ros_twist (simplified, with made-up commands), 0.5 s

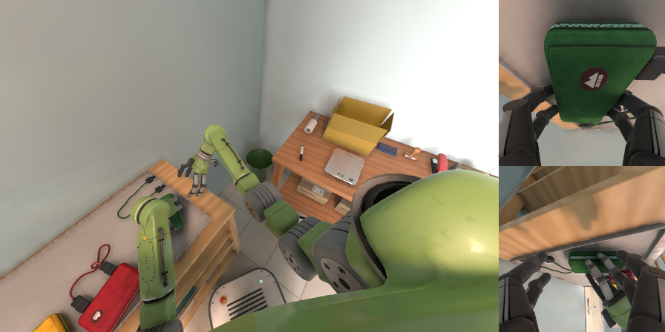R 558 75 86, -15 63 -77, -97 -23 0, 103, tips 18 -60 146, 18 59 146, -18 59 146, -18 -59 146. L 496 188 39, 48 12 -87, -24 97 0, 82, tips 18 52 148, 18 -46 147, -18 -45 148, -18 47 147. Base. Head -22 52. Camera 103 -27 704, 57 -23 -79, -37 -93 0

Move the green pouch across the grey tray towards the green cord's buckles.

right_twist: {linear: {x: 0.000, y: 0.000, z: 0.000}, angular: {x: 0.00, y: 0.00, z: 0.00}}
right_gripper: {position: 0.103}
right_thumb: {thumb_x: 0.000, thumb_y: 0.000, thumb_z: 0.000}
right_index: {index_x: 0.000, index_y: 0.000, index_z: 0.000}
right_middle: {middle_x: 0.000, middle_y: 0.000, middle_z: 0.000}
right_ring: {ring_x: 0.000, ring_y: 0.000, ring_z: 0.000}
left_twist: {linear: {x: 0.001, y: -0.001, z: 0.002}, angular: {x: 0.00, y: 0.00, z: 0.00}}
left_gripper: {position: 0.090}
left_thumb: {thumb_x: -0.001, thumb_y: 0.014, thumb_z: 0.000}
left_index: {index_x: 0.000, index_y: -0.021, index_z: 0.000}
left_middle: {middle_x: 0.000, middle_y: -0.021, middle_z: 0.000}
left_ring: {ring_x: 0.000, ring_y: 0.025, ring_z: 0.000}
cmd_vel: {linear: {x: 0.000, y: 0.000}, angular: {z: 0.000}}
head: {pan: 0.00, tilt: 0.00}
